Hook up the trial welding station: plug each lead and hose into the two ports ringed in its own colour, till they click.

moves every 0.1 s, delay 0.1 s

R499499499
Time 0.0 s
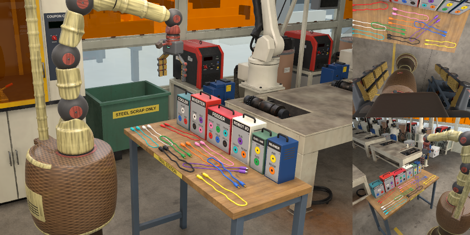C520 R496627727499600500568500426132e403537684

B502501498
B508502494
B516504488
B525505483
B531507478
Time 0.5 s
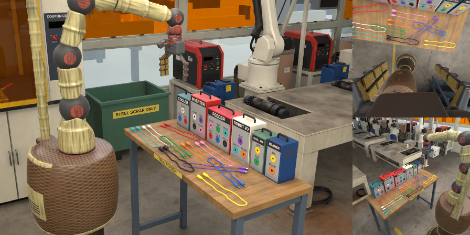C520 R499627728500600500566500425132e405537686

B536508474
B540509471
B541509470
B540509470
B538508472
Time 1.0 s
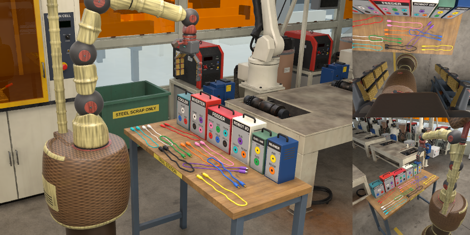C520 R517628733499600500559500419132e418537700

B534507476
B527506481
B520505486
B512503491
hold
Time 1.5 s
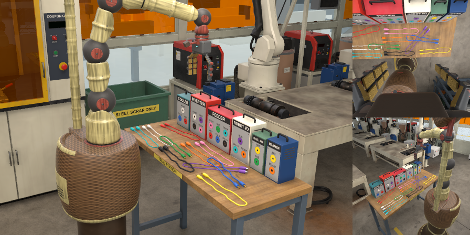C520 R529628735499600500553500415132e428537710

hold
R499498498
hold
hold
hold
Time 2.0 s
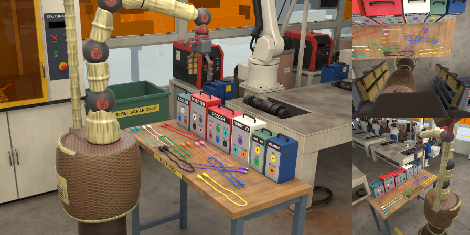C520 R529627735499600500552500415132e429537710

hold
hold
hold
R499502499e504504501
R500508500e504509501
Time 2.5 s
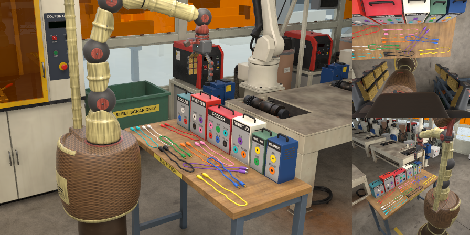C520 R529627735499600500552500415132e429537710

R499515500e504517501
R499520499e503521501
R499526499e504523501
R499525499e504522501
R499523499e503522501
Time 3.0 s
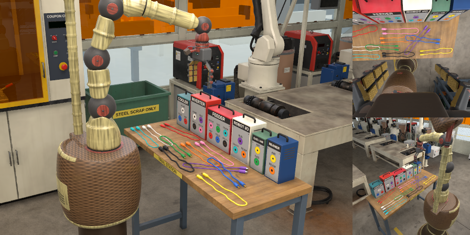C520 R529638735499600500552500415132e430545711

R499520499e503522501
R499520499e503522501
R499518499e503522501
R499518499e503522501
R499520499e503522501
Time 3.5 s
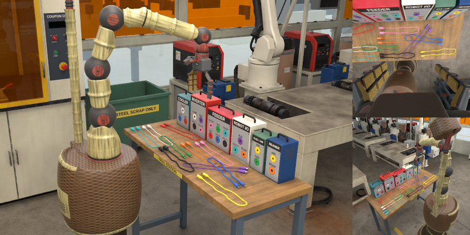C520 R529649735499600500552500415132e430556711

R499520500e503522501
R499520500e503522501
R499519499e503522501
R499520499e503522501
R499517499e502522501
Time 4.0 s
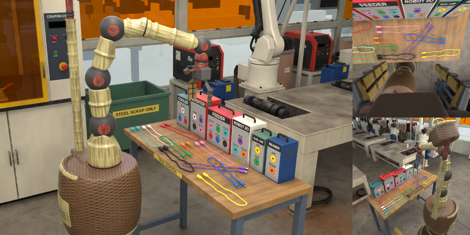C520 R529660735499600500552500415132e430567711

R499511499e502519501
R499504499
hold
hold
hold
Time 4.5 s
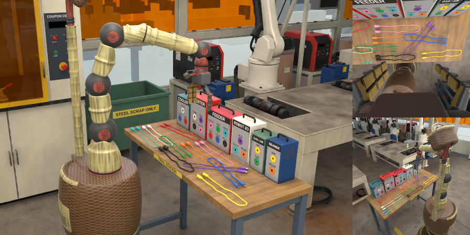C520 R530664735499600500552500415132e430574710

hold
R492506520501492499492
R485513541501485499484
R480518554501481499500
R481517554502481499476
R481517553503481499500
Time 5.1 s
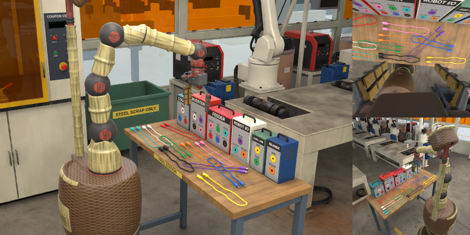C520 R525669748500600500566500425129e429574712

R481517552503480499478
R481517552503480499500
R482517552504480499487
R482517552504481500500
R482517552503481500486
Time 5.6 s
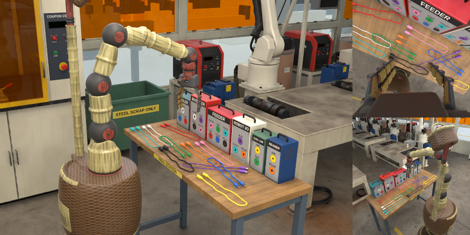C520 R516679775501600504587501451097e432576718

R482517552503481500500
R482517552504480500487
R482517551504480500500
R481517551504481500487
R481517552503481501500
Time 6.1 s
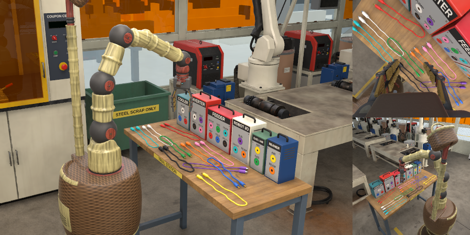C520 R507688802499600508599502484075e438579729

R482517552503481501487
R482517552503480501500
R482516552504480501487
R481516552504481501500
R481516551503481501487
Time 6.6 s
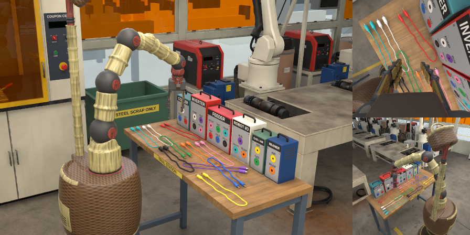C520 R498697829495599510598504517055e444585745

R482517551503481501500
R482517552503480501488
R482517550503481502500
R483515548503482502491
R485512540503485501500
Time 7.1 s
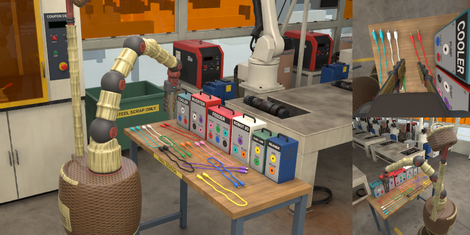C520 R488708858488599510585505552033e449599768

R488509533503488501497
R491505521502491501500
R496503512501494500500
R498500505
hold
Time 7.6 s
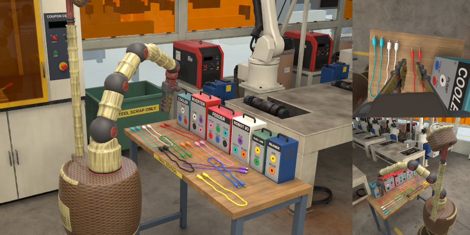C520 R484712871485598510575505566028e450605776

hold
hold
hold
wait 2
R500497498
R500496497
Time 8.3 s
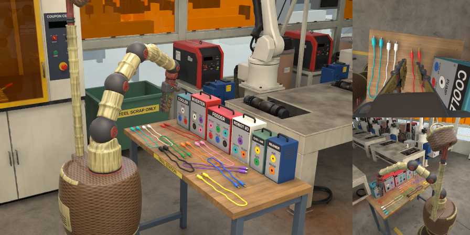C520 R484712872485598510575505566028e450605776

hold
hold
hold
R498517500500499500500
R497535502500498500500
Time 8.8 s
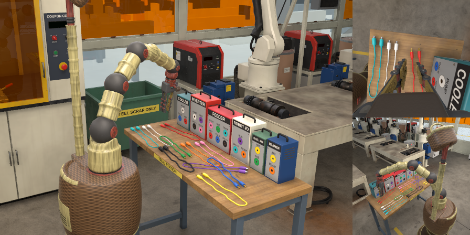C520 R484712872485598510575504566028e450605776

R496547502500497500500
R497543503501497500500
R497535501
R496527500
R496520500
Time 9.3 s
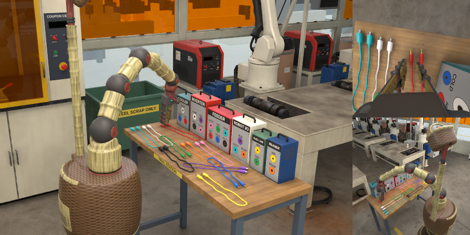C520 R482734873484598510572505569028e452613782

R497516500
R498509500
hold
R500499499500500500472
hold
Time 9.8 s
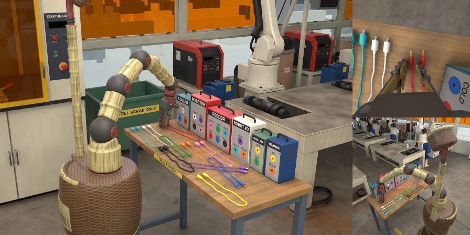C520 R481739874484598510572505569028e453617785

hold
hold
hold
hold
hold
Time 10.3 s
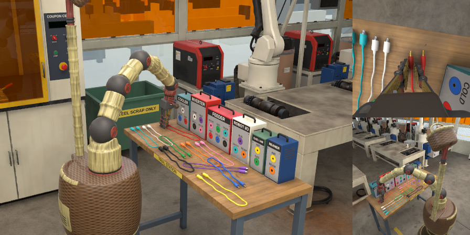C520 R481740874484598509572505569015e453617785

hold
hold
hold
R500496498
R502486497
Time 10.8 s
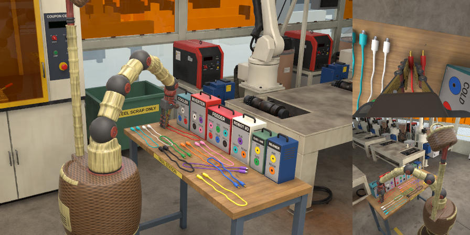C520 R481740874484598510572505569014e453617785

R503475496
R504467496
R503469495
R502479497
hold
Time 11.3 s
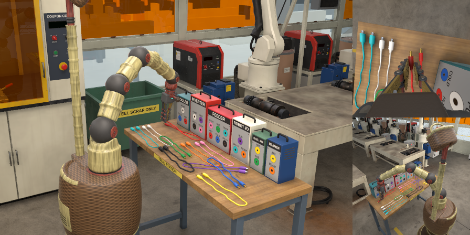C520 R483728872484598510572504569014e452612781

R500499499
hold
hold
R500497497500502500500
R500497497500505500500
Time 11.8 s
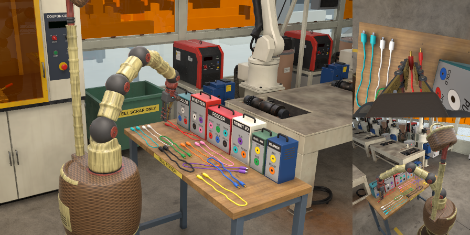C520 R483727872484598510572505569014e452611781

R501497496501509500500
R501496495501512499500
R502495493501516499500
R502495493500519499500
R502496492500520500500
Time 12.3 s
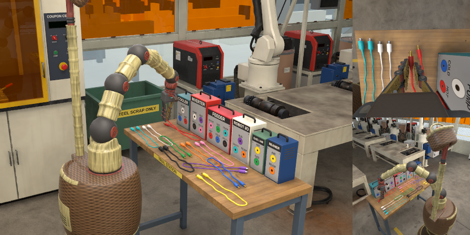C520 R484727871488598514585504552014e451609778

R502496493500519500500
R503495492500519500500
R503495492500520499500
R502495492500520499500
R502495493500520500500
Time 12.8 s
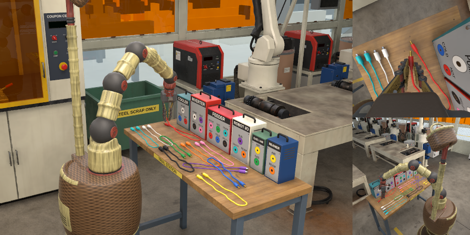C520 R486725867494598517598503519014e449604774

R502495493500520500500
R503495493500520499500
R502496492500520499500
R502496492500520499500
R503495492500520500500
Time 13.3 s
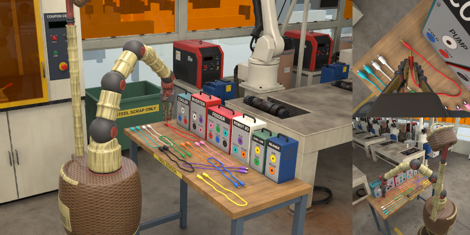C520 R487724864501598518599502484014e446601770

R503496492500519500500
R503496492500519500500
R503496493500520499500
R503496493500520499500
R503497493500520499500
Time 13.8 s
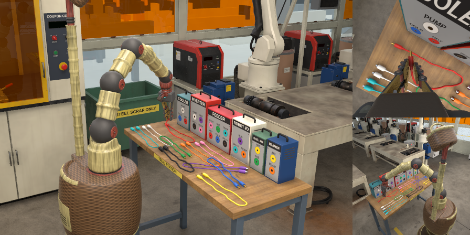C520 R489723861508598516587501451014e445599768

R504497493500520500500
R505498493499520500500
R507501495499519500500
R508503497500518499500
R510506499500515499500
